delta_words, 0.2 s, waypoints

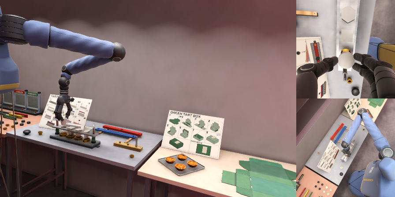R -594 453 1545, 0 100 -1, -38 -1 -93, 39, tips 0 -31 176, 15 30 178, -15 30 178. Base. Camera 1419, 1 17 99, 100 -7 0

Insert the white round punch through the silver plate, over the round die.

R down 12 away 2 tipright 1 close 14t500514496i500489497m500489497 B500500500
